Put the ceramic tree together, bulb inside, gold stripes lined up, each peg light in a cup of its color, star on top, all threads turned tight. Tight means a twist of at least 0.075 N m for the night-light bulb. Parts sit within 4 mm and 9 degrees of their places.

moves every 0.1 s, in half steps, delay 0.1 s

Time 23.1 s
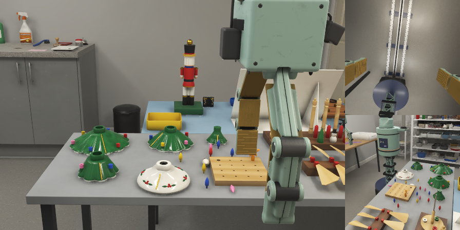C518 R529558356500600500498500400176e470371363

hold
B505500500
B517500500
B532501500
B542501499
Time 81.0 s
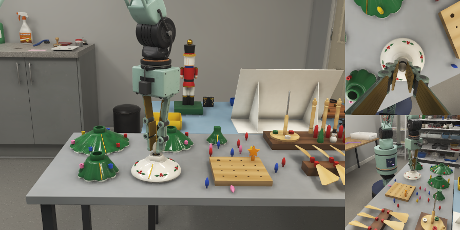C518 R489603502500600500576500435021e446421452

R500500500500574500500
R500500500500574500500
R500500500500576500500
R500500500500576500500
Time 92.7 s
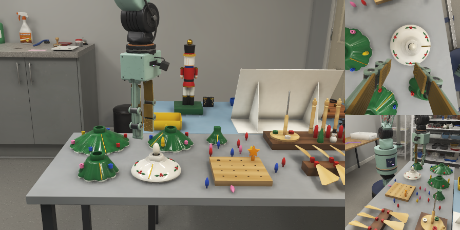C518 R476594515502600499460500408064e436417453

R421504585501514503500
R417502583503514503500
R419504584503514503500
R420504582503512503500
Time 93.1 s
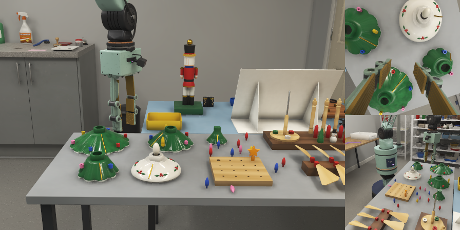C518 R459594533502600498449499414064e426420463

R422506583503512503500
R427504576503512503500
R435504567503510503500
R449502553506508502500
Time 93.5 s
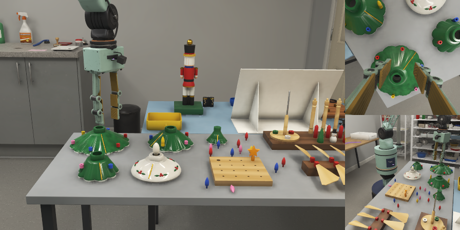C518 R442595550501600498442499419064e417424474

R461502543506506502500
R474502528503504503500
R484502517
hold
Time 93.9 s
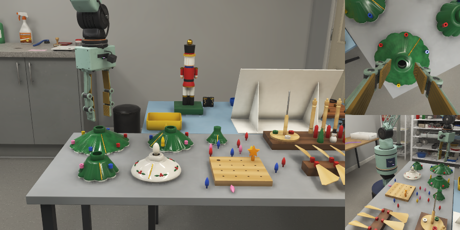C518 R435595558501600499438500422064e412427479

hold
R500500500502502501500
hold
hold
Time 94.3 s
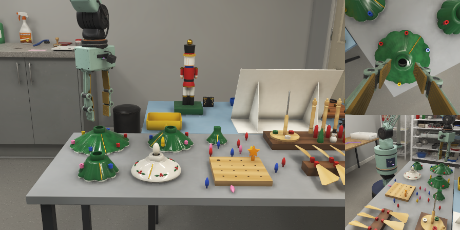C518 R434595559501600500437500422064e412427479

R500514500
R500532500
R500548500
R498550499
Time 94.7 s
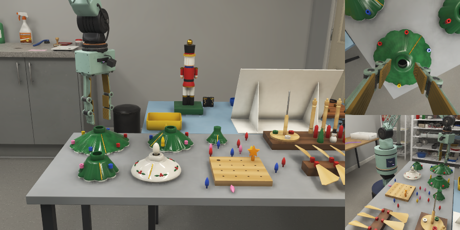C518 R434600559500600500437500422064e413428481

R500542500
R500526500
R500512500
hold
